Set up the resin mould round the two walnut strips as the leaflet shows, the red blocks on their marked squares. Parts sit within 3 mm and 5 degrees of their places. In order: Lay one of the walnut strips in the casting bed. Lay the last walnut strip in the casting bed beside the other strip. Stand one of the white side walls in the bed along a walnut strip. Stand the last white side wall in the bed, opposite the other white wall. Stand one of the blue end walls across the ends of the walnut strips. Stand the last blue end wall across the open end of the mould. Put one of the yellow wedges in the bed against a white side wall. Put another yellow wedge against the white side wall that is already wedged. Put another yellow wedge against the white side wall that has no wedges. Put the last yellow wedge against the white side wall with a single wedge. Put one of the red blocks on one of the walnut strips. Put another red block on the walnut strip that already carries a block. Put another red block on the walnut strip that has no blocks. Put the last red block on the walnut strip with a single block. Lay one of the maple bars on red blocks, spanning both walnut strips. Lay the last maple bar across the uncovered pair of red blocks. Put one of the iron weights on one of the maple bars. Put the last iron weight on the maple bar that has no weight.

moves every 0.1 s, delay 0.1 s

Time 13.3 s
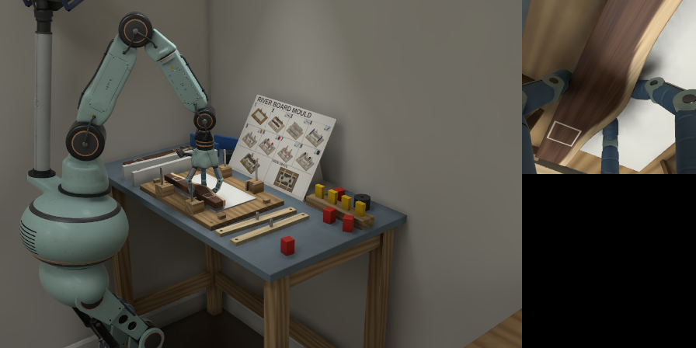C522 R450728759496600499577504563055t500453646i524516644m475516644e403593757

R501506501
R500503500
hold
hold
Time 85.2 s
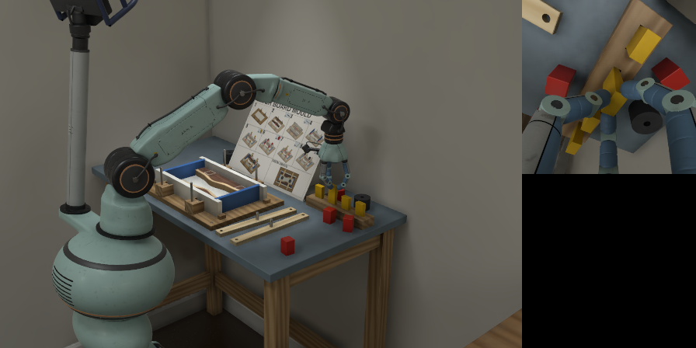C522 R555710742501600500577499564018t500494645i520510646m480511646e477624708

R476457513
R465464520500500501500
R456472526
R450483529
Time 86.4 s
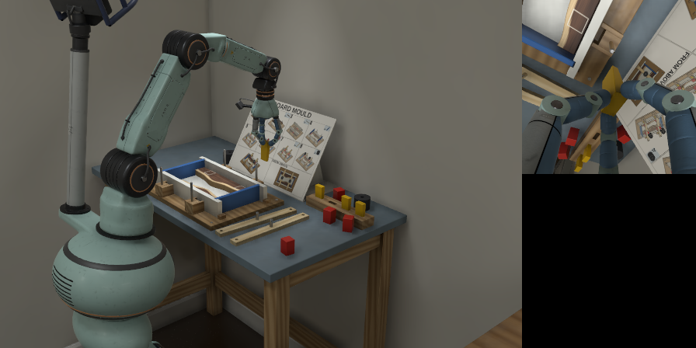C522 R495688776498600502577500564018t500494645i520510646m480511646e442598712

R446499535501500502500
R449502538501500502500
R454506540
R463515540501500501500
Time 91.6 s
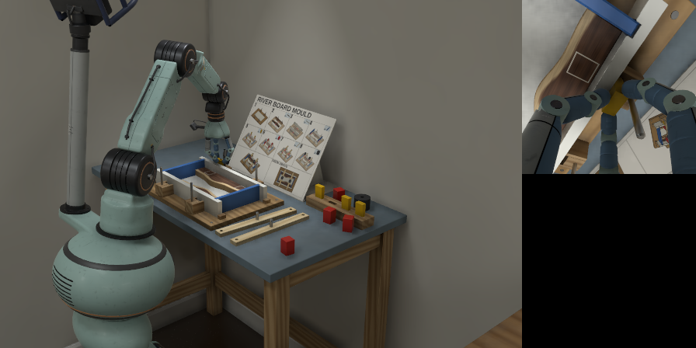C522 R460716806501600502576497564023t500492645i522512647m478512647e435610733

R502477500t500473501i517510499m483510499
R507467497t500476501i513508500m487508500
R513462494i505503500m495503500
R524467489i497499500m503498500
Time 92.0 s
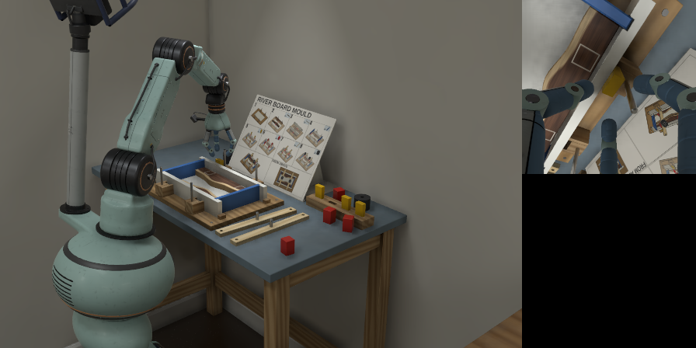C522 R462705805502600503576497564060t500467646i535520646m465520646e434606728

R535477484
R544490479499500500500t500499500
R551499475
R554506472
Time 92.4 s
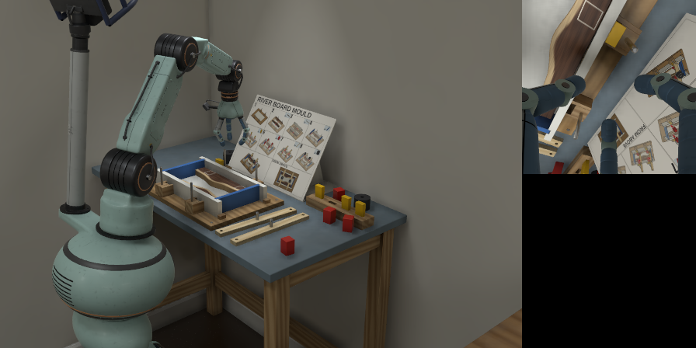C522 R478697797501600502576498564056t500465646i532518646m469518646e440605723

R554509469499500500500
R553512467
R552513467
R551513467
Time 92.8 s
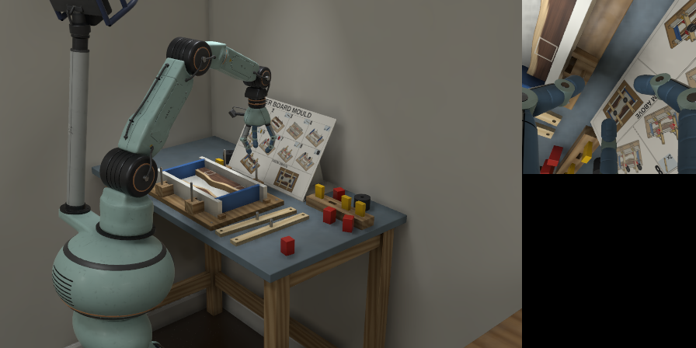C522 R501701783501600501576499564056t500464646i531518646m469518646e450608720

R550514466499500500500
R550516466
R550516466
R549515467
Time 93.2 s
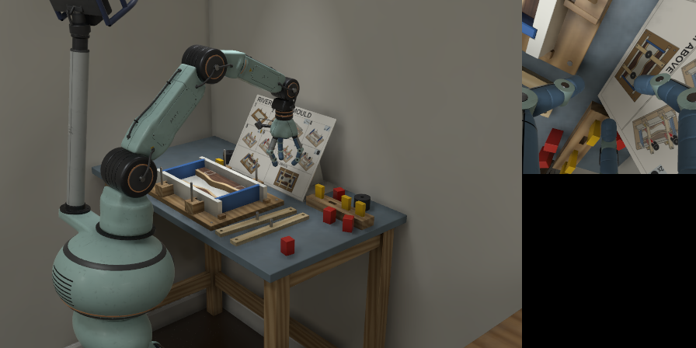C522 R523707769500600501576500564056t500464646i531518646m469518646e462614717

R546513468
R538511473
R530509479
R520507486
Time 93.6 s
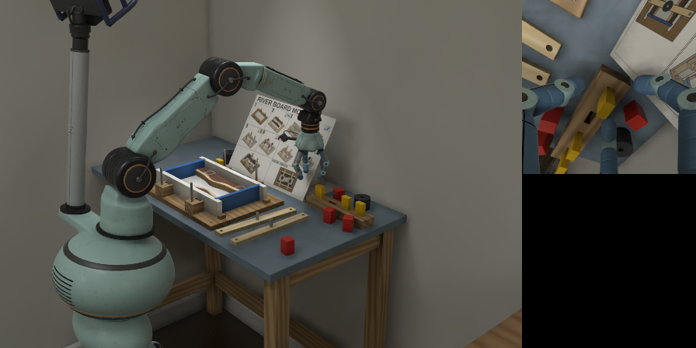C522 R541713756500600501576500564056t500464646i531518646m469518646e472622713

R512504492
R506501496
R502501498
hold
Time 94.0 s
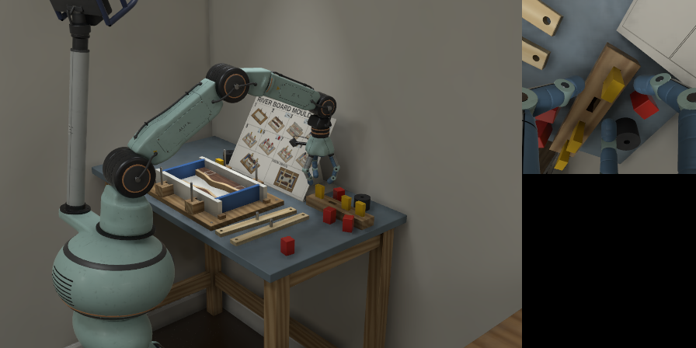C522 R546714753500600500576499564056t500464646i531518646m469518646e474623713

hold
R500500501
hold
R500501500t500504500i496498500m504498500
R500506500499500500500
R500512500t500504500i496498500m504498500
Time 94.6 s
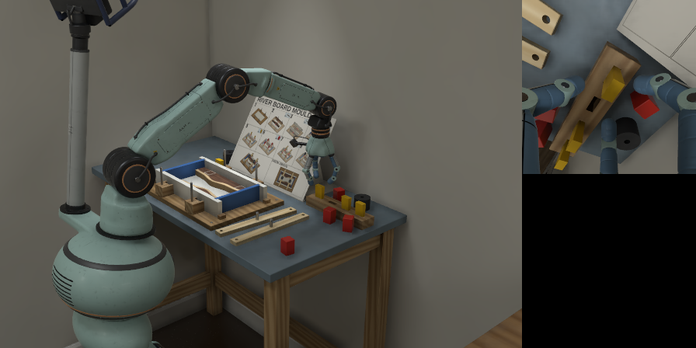C522 R546715753501600500577499564052t500466646i530518646m470517646e474624713

R500514501t500504500i496498500m504498500
R500512501t500504500i497498500m504498500
R500507500t500504500i497497500m504498500
Rt500504500i497498500m504498500
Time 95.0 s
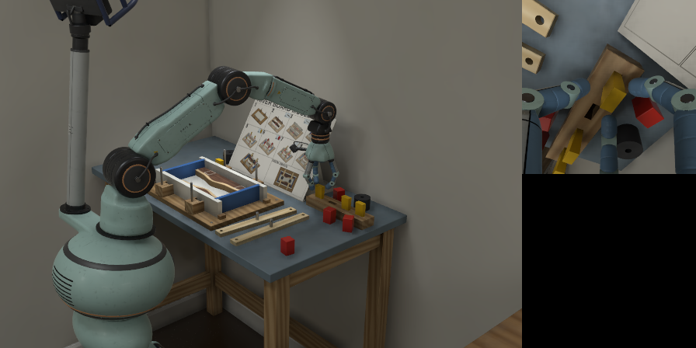C522 R546720753500600499576500564042t500471646i525515646m475515646e475626714

Rt500504500i497498500m504498500
Rt500504500i496498500m504498500
Rt500504500m504498500
Rt500504500i501500500m499500500
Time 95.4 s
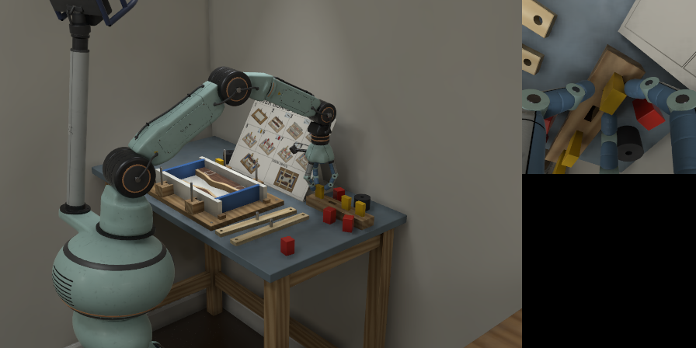C522 R546720753501600500576500564033t500476646i522513646m479513647e475626714

Rt500504501i501501500m499500500
Rt500504501
Rt500504500
Rt500506500
